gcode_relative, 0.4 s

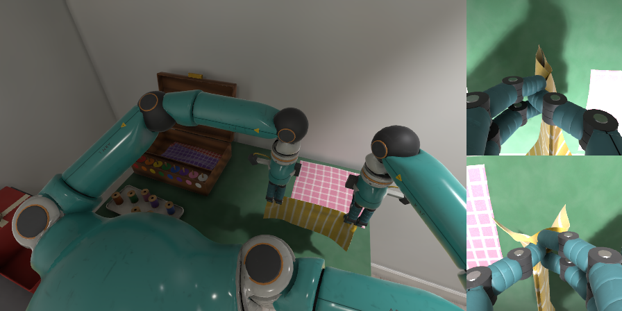R 305 -421 966, 2 0 -100, -99 15 -2, 0, tips 0 -7 144, 12 2 146, -12 4 146. L 328 -231 968, 3 1 -100, 99 -15 3, 0, tips 0 -6 141, 12 -7 143, -12 -4 145. Base. Camera -78 -223 1479, 71 19 -68, 24 -97 -3

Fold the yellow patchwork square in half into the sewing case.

T1 G91 G1 X30.6 Y51.6 Z13.1
T2 G91 G1 X30.7 Y52.1 Z12.9 A-0.5 B0.4 C0.0 S0.0
